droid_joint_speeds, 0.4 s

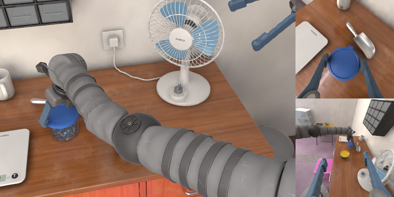R joints 67 51 -30 143 -127 92 -12, 423 -85 427, 55 67 -50, 84 -48 27, 124. L joints 77 14 -71 30 -137 72 -3, 832 246 87, 44 0 -90, 0 -100 0, 110. Camera 82 585 801, 54 -53 -65, -71 -71 -1

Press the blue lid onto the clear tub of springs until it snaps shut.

[0.00, 0.00, -0.01, -0.01, 0.00, 0.00, 0.00, 0.00, -0.04, -0.02, 0.01, -0.05, 0.01, -0.06, -0.01, 0.20]
